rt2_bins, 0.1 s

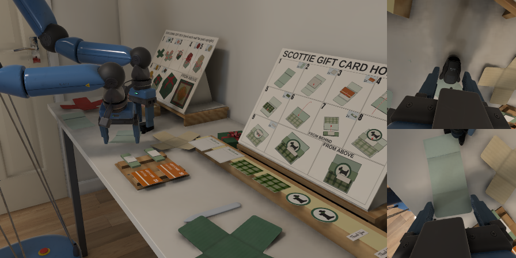R 467 -134 40, 4 33 -94, 99 -13 0, 85. L 537 32 35, 0 0 -100, 61 -79 0, 54. Base. Camera 536 -1185 452, 14 93 -35, 99 -15 -1

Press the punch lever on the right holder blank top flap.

0 128 128 128 128 128 128 33 126 127 130 128 128 128 216 128 128 128
